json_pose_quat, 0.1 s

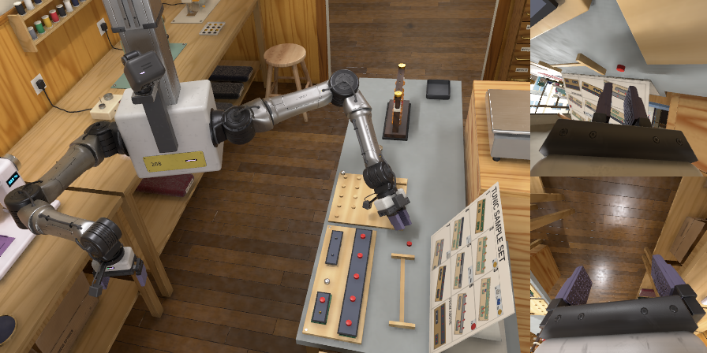R 576 -71 236, 0 0 -100, 0 -100 0, 94. L 316 729 63, 62 35 -70, -58 81 -12, 21. Base. Camera 1348 426 1243, -74 -8 -66, 1 99 -12
{"right": {"position": [0.576, -0.071, 0.236], "rotation": [0.000, -1.000, 0.000, 0.000], "gripper": 0.094}, "left": {"position": [0.316, 0.729, 0.063], "rotation": [0.382, -0.304, 0.870, 0.066], "gripper": 0.021}, "base": [0.000, 0.000, 0.000]}

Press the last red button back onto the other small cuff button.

{"right": {"position": [0.576, -0.071, 0.237]}, "left": {"position": [0.322, 0.732, 0.064], "rotation": [0.325, -0.434, 0.840, 0.013]}}
